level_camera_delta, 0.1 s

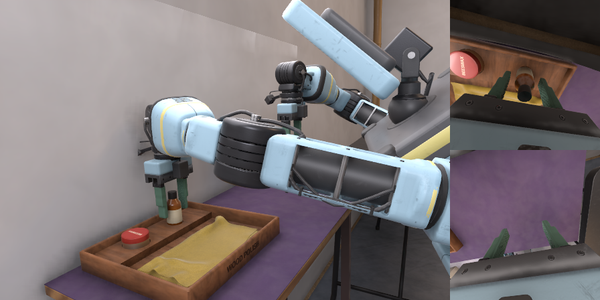R 199 176 1034, 0 100 0, 55 0 83, 70. L -136 267 756, 1 100 0, 56 -1 83, 58. Base. Camera 327, -1 18 98, 100 6 0

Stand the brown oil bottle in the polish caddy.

L500493500 B500500500
